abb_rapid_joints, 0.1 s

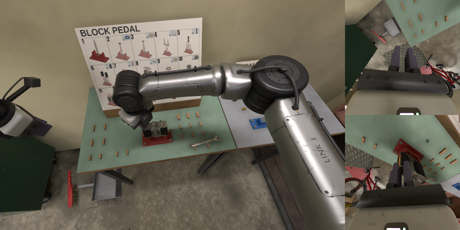R joints 93 8 -97 92 92 -84 39, 481 61 139, 0 0 -100, 71 -71 0, 10. L joints 109 69 -106 115 96 -79 5, 470 345 202, 13 -11 -98, -65 -76 0, 15. Torso joints 276. Base. Head -8 60. Camera 226 -10 609, 49 -7 -87, -14 -99 0
T_ROB_R: MoveAbsJ [92.7,8.1,-96.9,92.2,92.4,-83.5,38.9], vmax, fine, tool0;
T_ROB_R: g_MoveTo 9.5;
T_ROB_L: MoveAbsJ [108.7,69.2,-106.1,115.2,95.8,-78.5,4.9], vmax, fine, tool0;
T_ROB_L: g_MoveTo 15.2;
Set_torso [276.3];
Set_base [0.0,0.0,0.0];
Set_head [-8.3,60.1];

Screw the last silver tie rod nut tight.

T_ROB_R: MoveAbsJ [93.2,9.0,-97.3,92.4,92.9,-82.8,69.1], vmax, fine, tool0;
T_ROB_R: g_MoveTo 7.6;
T_ROB_L: MoveAbsJ [108.9,69.2,-106.0,115.1,96.0,-78.9,4.8], vmax, fine, tool0;
Set_torso [274.4];
